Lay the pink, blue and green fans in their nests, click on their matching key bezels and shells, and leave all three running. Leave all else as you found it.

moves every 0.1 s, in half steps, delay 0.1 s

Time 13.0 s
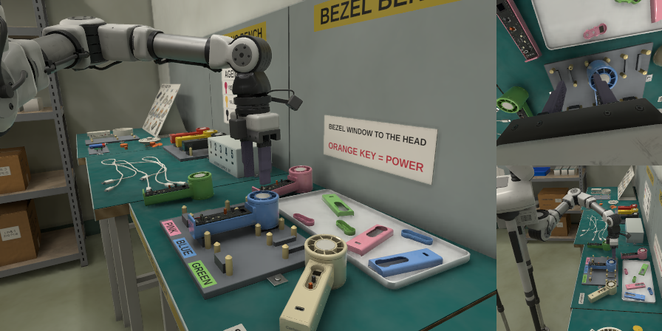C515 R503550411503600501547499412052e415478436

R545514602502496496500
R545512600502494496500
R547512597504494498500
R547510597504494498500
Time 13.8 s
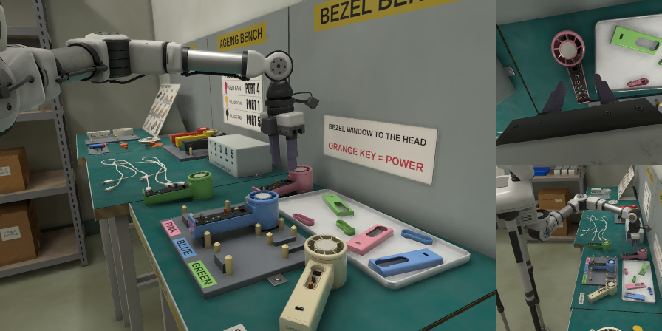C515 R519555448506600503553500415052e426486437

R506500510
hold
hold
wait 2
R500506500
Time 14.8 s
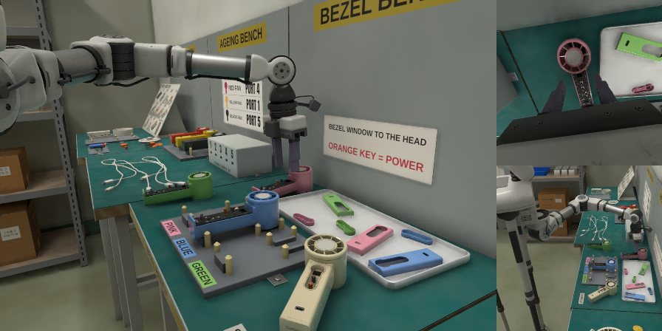C515 R521558450506600504553500415052e428488437

R500558500
R500544500
R500526500
R500510500
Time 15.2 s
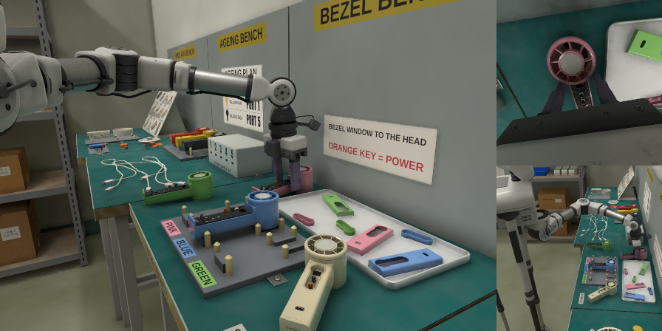C515 R521569450506600504554500416052e429493438

hold
hold
R500500500500500500469
R500502500
hold
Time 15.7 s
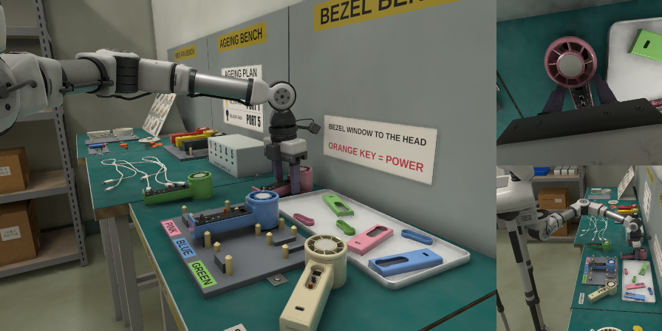C515 R521571450506600504554500416052e429494438

hold
hold
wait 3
R498488500
R496472496
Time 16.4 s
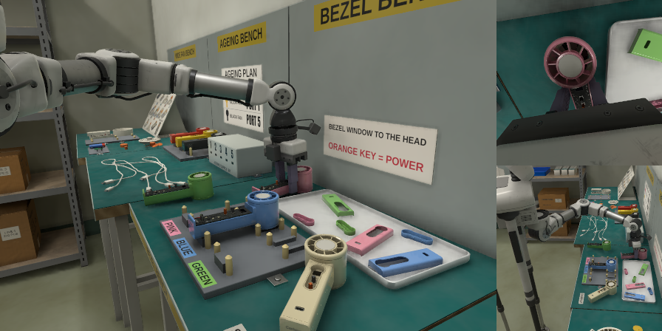C515 R521571450506600504554500416033e429494438

R484444482500502500500
R468424464500504502500
R445430445498504502500
R427454427498506504500
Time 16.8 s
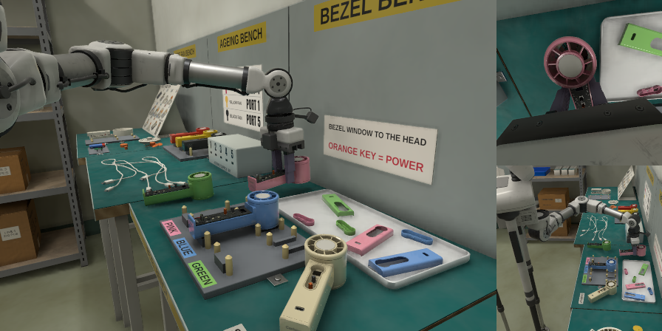C515 R518561447506600504553500415033e425488438

R417480417496506504500
R415494413496508506500e432484497
R413502413496506506500e432494497
R415506415496506504500e438490493
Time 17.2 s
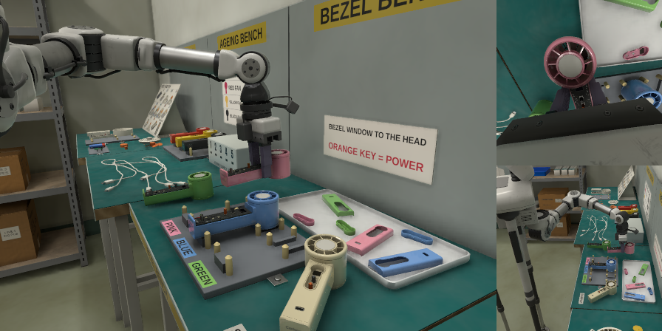C515 R502555431504600502549500413033e411482437

R421510421496506504500e442492493
R433514431498506504500
R455512452498504504500
R474508472498502502500
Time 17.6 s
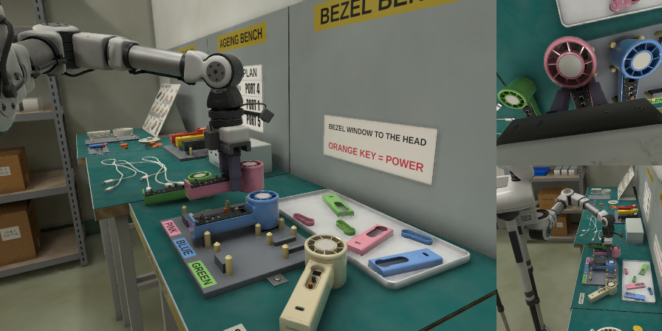C515 R487557415502600501545500411033e399481436

hold
hold
hold
R500502500
